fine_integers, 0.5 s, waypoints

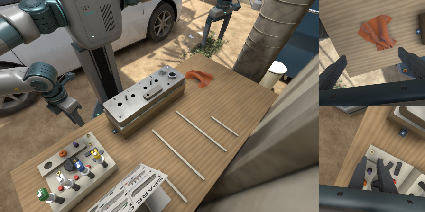R 429 -366 916, 0 0 -100, 95 32 0, 25. L 543 446 1039, 0 0 -100, -18 -98 0, 128. Base. Camera 918 -356 1482, -43 43 -79, 70 72 1
42923,-36613,91623,-18304,-25455,-20,2482,54285,44597,103929,-31270,2874,-7,12759,0,0,0

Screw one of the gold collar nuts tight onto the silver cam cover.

43039,-36808,79821,-18327,-25479,-3,2482,54352,44699,103956,-31284,2876,-14,12759,-3,5,-4
